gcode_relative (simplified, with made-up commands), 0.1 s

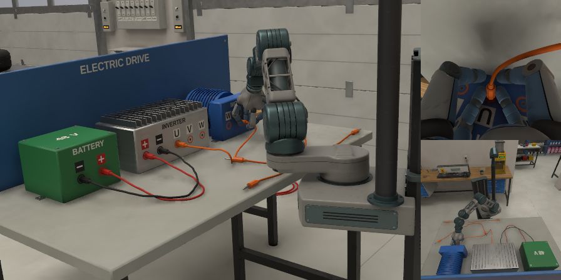R 477 -470 908, 29 -37 -88, 88 47 9, 28, tips 0 -24 154, 25 0 151, 0 23 159, -23 0 158. Base. Camera -110 1549 1431, 33 -90 -27, -94 -33 -6

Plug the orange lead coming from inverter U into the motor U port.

G91 G1 X-5.3 Y5.5 Z10.2 A0.0 B0.0 C0.0 S24.1
